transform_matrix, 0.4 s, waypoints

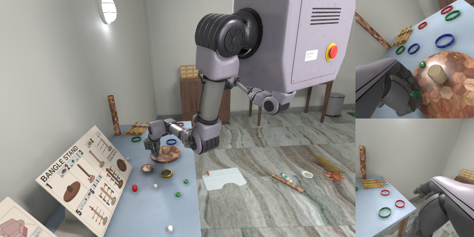R 639 -201 1012, 24 42 -88, 97 0 26, 96, tips 15 -12 123, 26 105 124, 5 106 125, -16 106 122, -40 102 103. L 544 261 805, -1 -1 -100, -100 0 0, 14, tips 15 -31 124, 22 -60 126, 5 -60 125, -12 -42 56, -28 -40 51. Base. Camera -384 574 1380, 83 -42 -36, -47 -88 -7
right matrix: -0.112 0.965 0.235 0.639 0.908 0.004 0.418 -0.201 0.403 0.261 -0.877 1.012; gripper: 0.096; thumb: 0.015 -0.012 0.123; index: 0.026 0.105 0.124; middle: 0.005 0.106 0.125; ring: -0.016 0.106 0.122; little: -0.040 0.102 0.103
left matrix: -0.003 -1.000 -0.005 0.544 -1.000 0.003 -0.009 0.261 0.009 0.005 -1.000 0.805; gripper: 0.014; thumb: 0.015 -0.031 0.124; index: 0.022 -0.060 0.126; middle: 0.005 -0.060 0.125; ring: -0.012 -0.042 0.056; little: -0.028 -0.040 0.051
base: 0.000 0.000 0.000

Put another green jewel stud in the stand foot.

right matrix: -0.112 0.965 0.235 0.639 0.908 0.004 0.419 -0.201 0.403 0.261 -0.877 1.012
left matrix: -0.002 -1.000 -0.004 0.544 -1.000 0.002 -0.009 0.261 0.009 0.004 -1.000 0.792; gripper: 0.000; thumb: 0.017 -0.051 0.116; index: 0.021 -0.048 0.122; middle: 0.005 -0.049 0.120; little: -0.027 -0.040 0.051
